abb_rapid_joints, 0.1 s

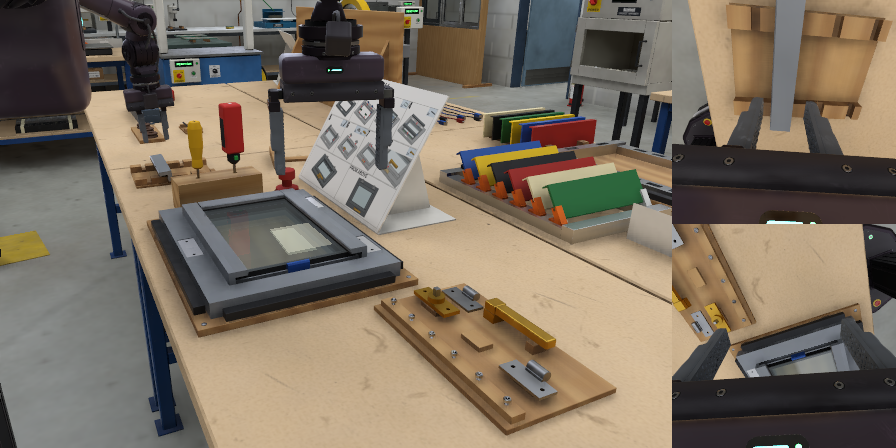R joints 133 58 -129 129 -76 16 81, 376 -243 268, 0 0 -100, -96 26 0, 110. L joints 71 97 -95 76 -64 9 -21, 308 656 113, 6 0 -100, 100 -4 6, 40. Torso joints 850. Base. Camera 96 -838 452, 40 84 -37, 90 -43 0
T_ROB_R: MoveAbsJ [133.2,58.1,-128.9,129.1,-75.9,16.0,80.7], vmax, fine, tool0;
T_ROB_R: g_MoveTo 110.0;
T_ROB_L: MoveAbsJ [71.3,96.7,-95.3,76.1,-63.8,8.9,-21.2], vmax, fine, tool0;
T_ROB_L: g_MoveTo 39.8;
Set_torso [850.5];
Set_base [0.0,0.0,0.0];

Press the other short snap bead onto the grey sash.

T_ROB_R: MoveAbsJ [133.2,58.0,-128.8,129.0,-75.9,16.0,80.7], vmax, fine, tool0;
T_ROB_L: MoveAbsJ [69.6,94.6,-97.0,73.2,-60.8,10.4,-21.3], vmax, fine, tool0;
Set_base [0.1,0.1,0.0];
